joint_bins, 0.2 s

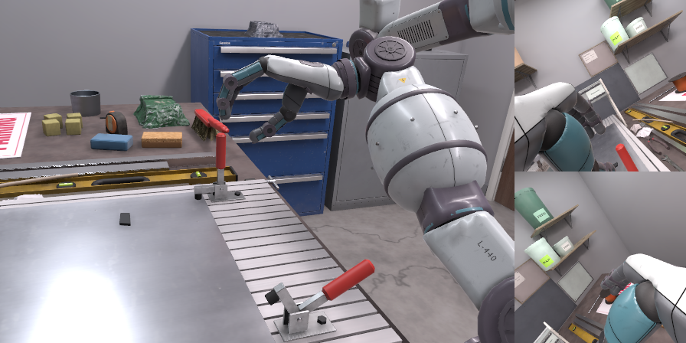R joints 33 66 66 142 67 -102 107, 443 -507 571, 85 34 -39, 37 -93 1, 119, tips 21 -14 152, 30 130 154, 6 130 155. L joints 67 -5 -75 114 -35 -94 62, 570 -320 155, 62 -15 -77, -76 10 -64, 48, tips 22 -24 153, 30 -90 154, 6 -94 154. Torso joints 410. Camera 786 375 354, -31 -88 -37, -95 31 5

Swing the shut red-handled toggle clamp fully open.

128 128 128 128 128 128 128 255 128 128 128 128 128 128 128 128 128 135 125 121 123 128 122 128 107 128 129 128 128 125 128 128 128 128 128
